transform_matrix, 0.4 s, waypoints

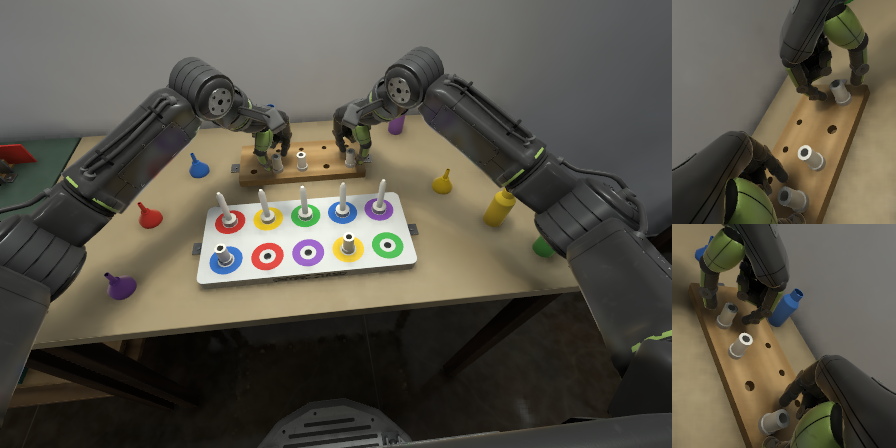R 602 -91 47, 0 0 -100, 82 58 0, 20, tips 15 22 124, 15 71 126, 7 43 74, -10 40 66, -21 39 59. L 601 59 47, 0 1 -100, -82 57 1, 21, tips 15 -22 124, 15 -72 125, 6 -44 74, -10 -40 66, -21 -39 60. Base. Camera 98 -8 484, 60 -6 -80, -10 -99 0
right matrix: -0.579 0.816 0.003 0.602 0.816 0.579 -0.005 -0.091 -0.006 0.000 -1.000 0.047; gripper: 0.020; thumb: 0.015 0.022 0.124; index: 0.015 0.071 0.126; middle: 0.007 0.043 0.074; ring: -0.010 0.040 0.066; little: -0.021 0.039 0.059
left matrix: -0.569 -0.822 -0.001 0.601 -0.822 0.569 0.008 0.059 -0.006 0.006 -1.000 0.047; gripper: 0.021; thumb: 0.015 -0.022 0.124; index: 0.015 -0.072 0.125; middle: 0.006 -0.044 0.074; ring: -0.010 -0.040 0.066; little: -0.021 -0.039 0.060
base: 0.000 0.000 0.000

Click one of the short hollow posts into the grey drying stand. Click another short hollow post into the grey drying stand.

right matrix: -0.579 0.816 0.003 0.602 0.816 0.579 -0.005 -0.091 -0.005 0.000 -1.000 0.047; middle: 0.006 0.044 0.073; little: -0.021 0.040 0.059
left matrix: -0.569 -0.823 -0.002 0.601 -0.823 0.569 0.008 0.061 -0.005 0.006 -1.000 0.047; gripper: 0.020; index: 0.015 -0.071 0.125; ring: -0.010 -0.041 0.065; little: -0.021 -0.039 0.059
